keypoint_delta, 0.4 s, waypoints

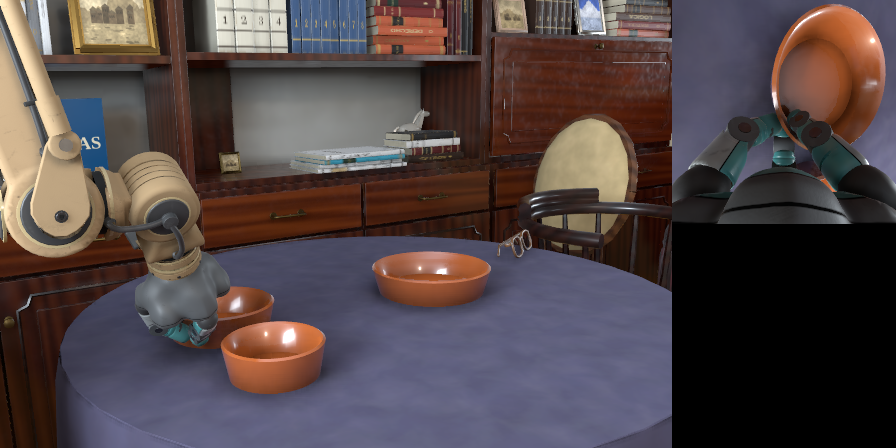R -187 278 745, -1 85 52, 98 -11 19, 5, tips 0 -13 118, 14 8 122, -9 5 119. Camera 310, -1 20 98, 100 3 0

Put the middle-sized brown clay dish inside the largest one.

R500497500505498502496500500t501505497i484490487m507499496
